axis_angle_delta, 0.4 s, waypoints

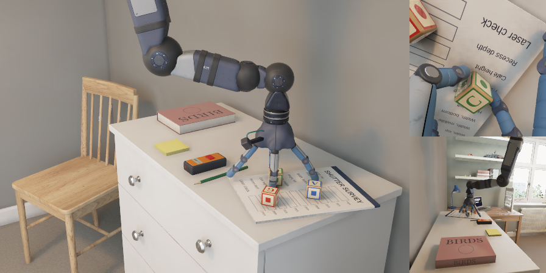R 329 -65 21, 0 0 -100, 19 98 0, 35, tips 0 -25 147, 104 0 138, 0 26 147, -102 0 138. Base. Camera 69 -1095 556, 8 92 -38, 100 -9 0

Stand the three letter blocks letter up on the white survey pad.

position: -0.1 0.0 3.3; rotation: -0.99 0.11 -0.07 0.1; gripper: 4.5; thumb: 0.0 -0.6 0.0; index: 0.5 0.0 -0.5; middle: 0.0 0.6 0.0; ring: -1.1 0.0 -0.8
base: 0.0 0.0 0.0
